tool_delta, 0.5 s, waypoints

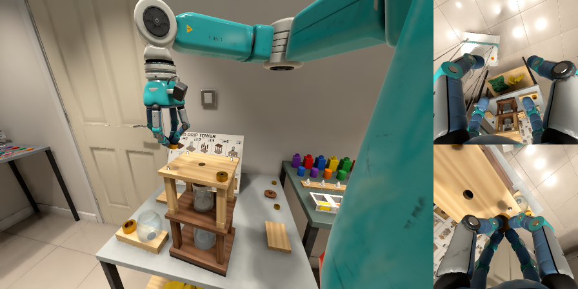R -112 105 323, 0 100 0, -99 0 15, 8, tips 0 -14 121, 14 0 122, 0 8 119, -13 0 122. L -383 -42 -189, 0 100 0, -98 0 -18, 77, tips 0 45 123, 45 0 123, 0 -46 123, -46 0 123. Base. Head -50 20. Camera 486, 0 34 94, 100 0 0

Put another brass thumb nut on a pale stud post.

R504509523500500496492t500525481i462500464m500467467r537500464 L500500500500500500501t500500500i500500500m500499500r500500500 B500500500
